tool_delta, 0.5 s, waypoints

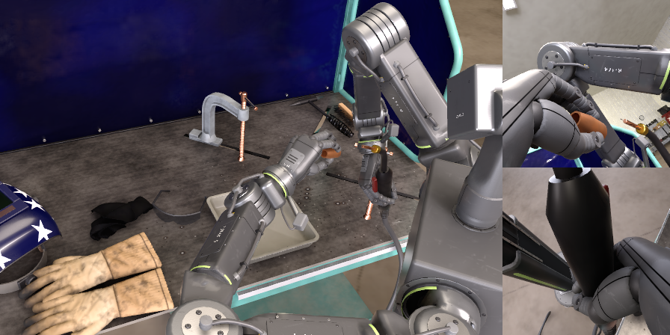R 364 793 914, 72 62 -33, -68 51 -53, 0, tips 13 33 103, 19 44 104, 6 47 104, -8 37 46, -18 35 43. L 177 577 788, 69 36 63, -23 93 -29, 12, tips 13 -27 104, 20 -50 105, 5 -53 105, -8 -36 47, -18 -35 43. Camera 1913, 3 62 79, 100 -5 0

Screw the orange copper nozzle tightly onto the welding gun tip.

R500499499500499500500t501518492i499492497m498483488r499500500l501499501 L520476511489511495488t500493498i500504499m500505498r500500500l501501501
